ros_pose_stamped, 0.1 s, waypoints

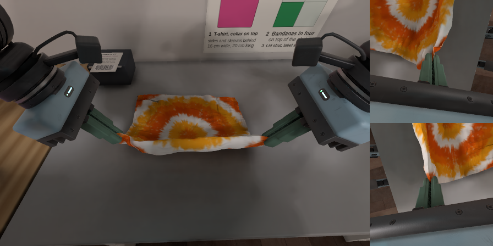R 406 -156 108, 6 41 -91, 100 -2 6, 2. L 413 130 107, 6 -41 -91, -100 -2 -5, 2. Base. Head 0 50. Camera 236 0 353, 64 0 -77, 0 -100 0
right_pose: {position: {x: 0.4055, y: -0.1558, z: 0.1080}, orientation: {x: -0.694, y: -0.688, z: -0.169, w: 0.126}}
right_gripper: {position: 0.0023}
left_pose: {position: {x: 0.4126, y: 0.1296, z: 0.1069}, orientation: {x: 0.695, y: -0.686, z: 0.169, w: 0.129}}
left_gripper: {position: 0.0018}
base: {forward: 0.0000, left: 0.0000, turn_left: 0.000}
head: {pan: 0.000, tilt: 0.872}

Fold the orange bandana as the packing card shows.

right_pose: {position: {x: 0.4455, y: -0.1558, z: 0.1280}, orientation: {x: -0.694, y: -0.689, z: -0.173, w: 0.121}}
right_gripper: {position: 0.0044}
left_pose: {position: {x: 0.4526, y: 0.1296, z: 0.1369}, orientation: {x: 0.695, y: -0.687, z: 0.173, w: 0.125}}
left_gripper: {position: 0.0005}
base: {forward: 0.0000, left: 0.0003, turn_left: 0.000}
head: {pan: 0.000, tilt: 0.870}
